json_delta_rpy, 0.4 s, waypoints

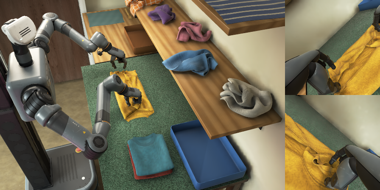R 531 -74 31, 1 0 -100, 100 -1 1, 25, tips 17 18 124, 26 74 125, 6 44 75, -13 40 67. L 521 206 93, 2 -1 -100, -98 20 -2, 24, tips 17 -19 124, 26 -74 125, 6 -44 75, -13 -40 66. Base. Camera 275 -1099 1070, 21 70 -68, 95 -30 -2

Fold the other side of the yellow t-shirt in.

{"right": {"position": {"x": 0.0, "y": 0.0, "z": -2.0}, "rotation": {"roll": 0.1, "pitch": -0.1, "yaw": -0.3}, "grip": 0.20, "thumb": {"thumb_x": 0.0, "thumb_y": 6.0, "thumb_z": 0.0}, "index": {"index_x": -1.0, "index_y": -6.0, "index_z": 0.0}, "middle": {"middle_x": 0.0, "middle_y": 0.1, "middle_z": -0.4}, "ring": {"ring_x": -0.2, "ring_y": -0.2, "ring_z": -0.2}}, "left": {"position": {"x": 0.0, "y": 0.0, "z": 0.1}, "rotation": {"roll": 0.1, "pitch": 0.0, "yaw": 0.3}, "thumb": {"thumb_x": 0.0, "thumb_y": 0.4, "thumb_z": 0.2}, "index": {"index_x": 0.3, "index_y": -0.4, "index_z": -0.1}, "middle": {"middle_x": 0.0, "middle_y": 0.0, "middle_z": 0.1}, "ring": {"ring_x": -0.2, "ring_y": -0.3, "ring_z": -0.7}}, "base": {"forward": -0.3, "left": 0.0, "turn_left": 0.0}}
